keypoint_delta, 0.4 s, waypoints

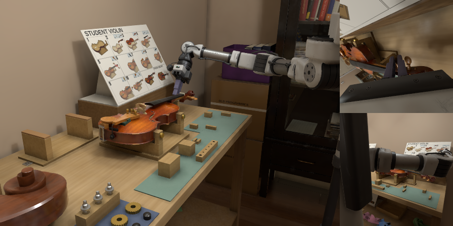R 28 377 1364, -28 82 -51, 39 58 72, 8. Base. Camera 464, 0 33 95, 100 0 0

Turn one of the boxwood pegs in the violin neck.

R507512511486473480487485481 B500500500
